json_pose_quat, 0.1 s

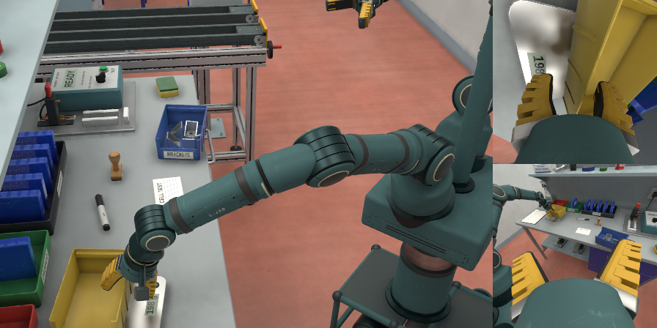R 419 -55 407, 30 91 -30, 95 -29 7, 87. L 422 775 72, 36 13 -92, 73 58 37, 59. Camera -268 1322 982, 48 -66 -57, -80 -59 2
{"right": {"position": [0.419, -0.055, 0.407], "rotation": [0.331, -0.635, -0.494, -0.492], "gripper": 0.087}, "left": {"position": [0.422, 0.775, 0.072], "rotation": [0.135, 0.437, 0.878, 0.141], "gripper": 0.059}}

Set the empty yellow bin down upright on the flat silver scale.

{"left": {"position": [0.413, 0.772, 0.107], "gripper": 0.087}}
